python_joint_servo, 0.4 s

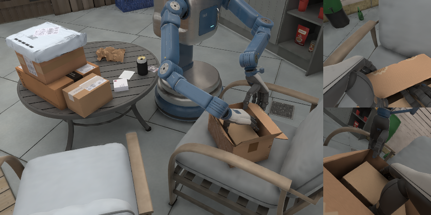R joints 53 40 -25 52 87 -89 -79, 835 -489 521, 5 10 -99, 29 95 11, 136, tips 23 4 178, 32 171 167, 6 156 177, -18 153 171, -41 151 144. L joints 77 -11 -84 60 54 -86 147, 803 -303 561, 16 -55 -82, -38 -80 46, 86, tips 22 -12 176, 30 -122 178, 6 -117 178, -18 -114 173, -39 -116 156. Torso joints 20. Camera 1398 -1425 1538, -61 48 -63, 65 76 -4
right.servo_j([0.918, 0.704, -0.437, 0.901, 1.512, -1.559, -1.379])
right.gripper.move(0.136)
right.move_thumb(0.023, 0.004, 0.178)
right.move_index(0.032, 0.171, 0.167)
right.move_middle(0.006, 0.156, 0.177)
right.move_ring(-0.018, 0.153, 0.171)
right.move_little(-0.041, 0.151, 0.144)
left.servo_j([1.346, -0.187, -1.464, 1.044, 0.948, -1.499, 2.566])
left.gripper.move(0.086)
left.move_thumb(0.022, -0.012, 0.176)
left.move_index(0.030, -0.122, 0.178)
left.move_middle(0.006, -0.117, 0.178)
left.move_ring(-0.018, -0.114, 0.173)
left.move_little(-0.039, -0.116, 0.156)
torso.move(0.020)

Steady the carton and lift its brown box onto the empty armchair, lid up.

right.servo_j([0.916, 0.701, -0.442, 0.902, 1.507, -1.556, -1.368])
right.gripper.move(0.122)
right.move_thumb(0.025, 0.023, 0.180)
right.move_index(0.033, 0.176, 0.164)
right.move_middle(0.005, 0.143, 0.179)
right.move_ring(-0.018, 0.140, 0.174)
left.servo_j([1.346, -0.190, -1.466, 1.041, 0.947, -1.499, 2.566])
left.gripper.move(0.071)
left.move_thumb(0.022, -0.021, 0.176)
left.move_index(0.030, -0.113, 0.178)
left.move_little(-0.039, -0.116, 0.155)
